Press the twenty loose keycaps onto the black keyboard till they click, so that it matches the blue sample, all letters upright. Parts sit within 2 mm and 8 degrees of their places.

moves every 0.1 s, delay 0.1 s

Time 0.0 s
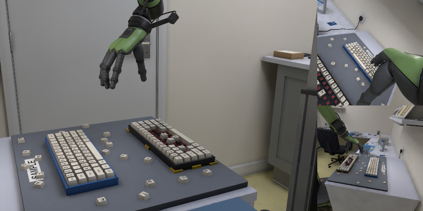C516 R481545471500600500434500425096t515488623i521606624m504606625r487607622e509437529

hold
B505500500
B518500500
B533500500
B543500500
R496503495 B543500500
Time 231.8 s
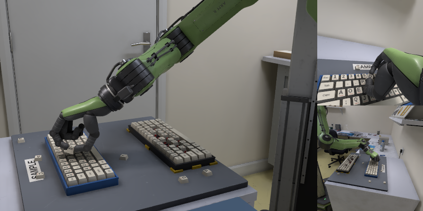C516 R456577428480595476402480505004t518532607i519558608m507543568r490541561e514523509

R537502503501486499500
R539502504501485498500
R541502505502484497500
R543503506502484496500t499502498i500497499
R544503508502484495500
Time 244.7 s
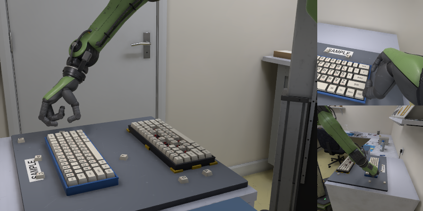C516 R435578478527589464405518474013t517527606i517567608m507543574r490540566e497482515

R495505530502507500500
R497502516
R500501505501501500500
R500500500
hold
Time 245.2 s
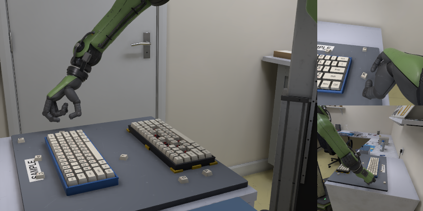C516 R434580487524590464404518480013t517527606i517567608m507543574r490540566e498484517

hold
R500500500
R500502498501501502500
R499505494502502504500
R498507491503503506500
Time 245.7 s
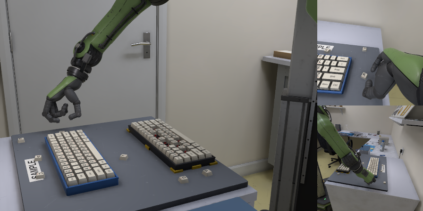C516 R433581486521591465403516482013t517527606i517567608m507543574r490540566e498484517

R497508489504505508500
R498509490503506509500
R499510492500507509500
R499510495498505508500
R500509498498502505500
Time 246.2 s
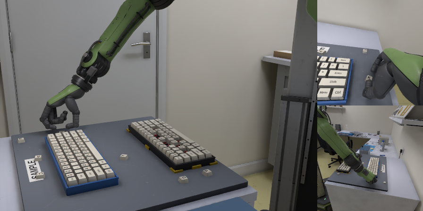C516 R432586481504594466400501492013t517527606i517567608m507543574r490540566e501489520

R500506500499501503500
hold
hold
hold
Rt500501500i501496500
Rt500502500i501495500
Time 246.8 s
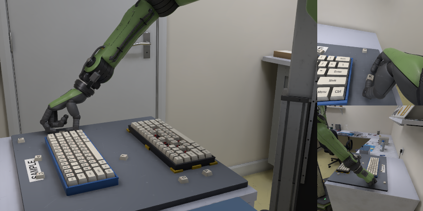C516 R431588481501594465400498493013t517527606i517567608m507543574r490540566e503492521

Rt500503500i500495500
Rt500503500i500495500
Rt500503500i500495500
Rt500503500i501495500
Rt500503500i501495500
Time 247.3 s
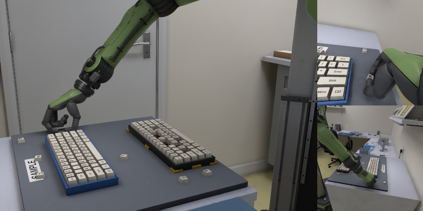C516 R431588481501594465400498493004t517531607i518558608m507543574r490540566e503492521

Rt500500499i500498499
Rm500500498r500500499
Rr500500498
Rm500500497r500500497
hold
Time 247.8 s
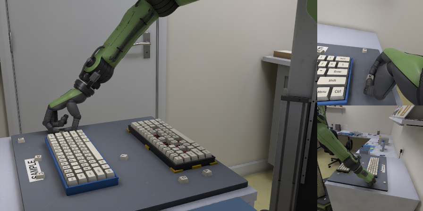C516 R431588481501594465400499493005t517531606i518558608m507543572r490540564e503492521

hold
R500499499501498500500t500502499m500500499r500501499
R500497499502497500500i500497499m500500498
R500495500503496499500t500502499r500501499
R500494500503495499500r500500499
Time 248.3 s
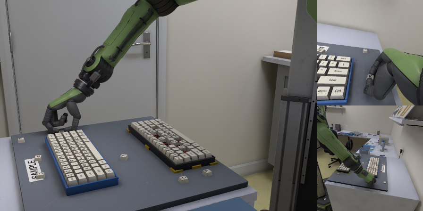C516 R431587481502594467400499490004t518532606i518558609m507543569r490541562e502490520

R500493499504493499500
R500493500504493498500
R500495500503496499500
hold
hold
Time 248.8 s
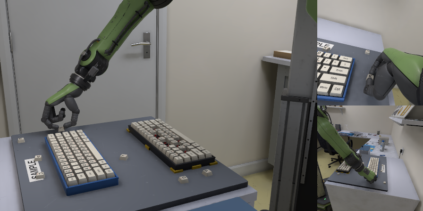C516 R431584481507596473402502481004t518532607i518558609m507543569r490541561e499485518

R501497500501497499500
R501495500503495498500
R500493499504493497500
R500491497503492497500
R502491489502491496500
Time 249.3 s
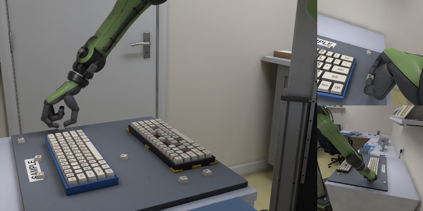C516 R432582481512597478404506473004t518532607i518558609m507543569r490541561e497481514

R506491479501490496500
R510494466499492498500
R514496458497494501500
R518497456496495502500i501496497m500500499r500500499
R520497459496496501500
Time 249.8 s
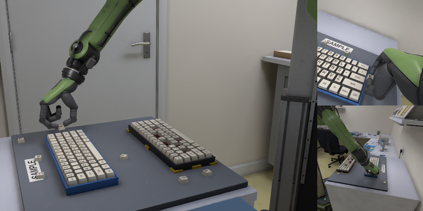C516 R437579466518596479409508459004t518532606i518558609m507543569r490541561e494477509

R522498463497496501500
R524499466497496501500
R526499469497496501500
R527499472497497501500
R529499475497497501500
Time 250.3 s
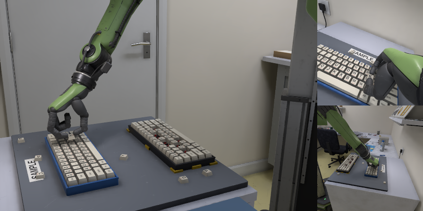C516 R450578447517595475412504452004t518532607i518558608m507543568r490541560e493477508

R531499477497497501500
R532499480497497501500
R533500482498496501500
R534500485498497500500
R535500488498497500500
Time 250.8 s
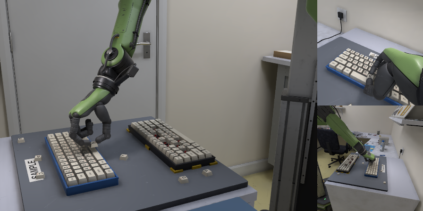C516 R467578436517594472415500447004t518532607i518558608m507543568r490541560e495480511

R537500490498497500500
R538500492499497500500
R539500495499497500500
R540501497
R542502499500498500500
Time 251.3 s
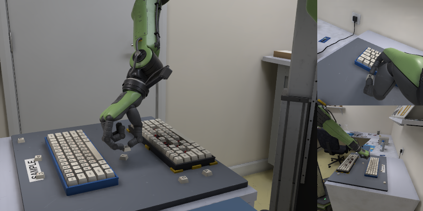C516 R487578431518594471418498443004t518532607i518558608m507543568r490541560e500488518

R544502501500497499500
R543501504501498499500
R541501506501498499500
R538502508501499499500
R535502508501499499500
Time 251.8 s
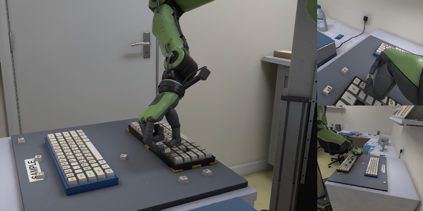C516 R510579433520594472420499440004t518532607i518558608m507543568r490541560e511501528

R528501508501499499500
R521500506501499499500
R511500504501500499500
hold
R500500500
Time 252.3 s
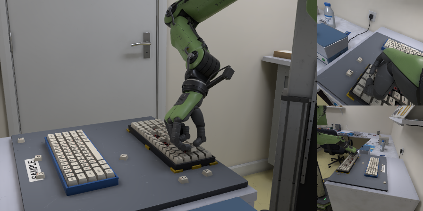C516 R521579436521594474420502440004t518532607i518558608m507543568r490541560e519507532

R500500500
B500500499
B500500489
B500500472
B500500455
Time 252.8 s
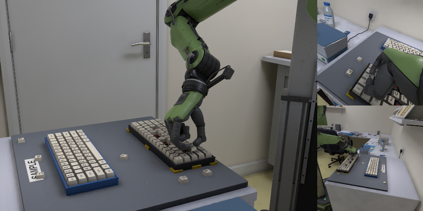C516 R520579438521594474419502442004t518532607i518558608m507543568r490541560e521507536

B500500445
B500500445
R500500500 B500500454
B500500472
R500500499
